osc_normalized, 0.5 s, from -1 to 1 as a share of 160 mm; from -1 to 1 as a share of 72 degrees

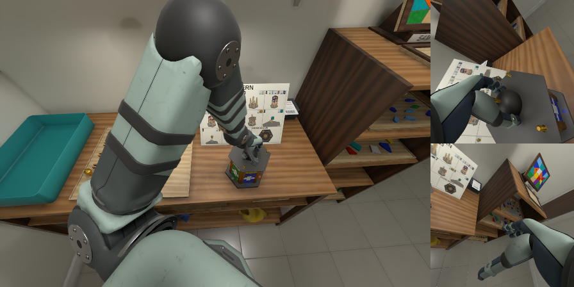R 404 -253 422, 1 0 -100, 100 0 1, 81, tips 13 -10 103, 18 89 104, 3 90 105, -11 90 102. L 483 115 165, 0 1 -100, -96 28 0, 55, tips 12 -4 105, 20 -72 105, 5 -72 105, -8 -36 47. Base. Head 33 53. Camera 116 39 684, 51 33 -80, 55 -84 0

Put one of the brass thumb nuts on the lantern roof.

[0.000, 0.000, 0.000, 0.000, 0.000, 0.000, -1.00, 0.000, 0.000, 0.000, 0.000, 0.000, 0.000, 0.000, 0.000, 0.000, 0.000, 0.000, 0.000, -0.002, -0.003, 0.184, 0.000, 0.000, 0.000, -0.69, 0.007, 0.028, 0.000, 0.000, -0.037, 0.000, 0.000, -0.032, 0.000, 0.000, 0.013, 0.047, 0.000, 0.000, 0.000, 0.000, 0.000]
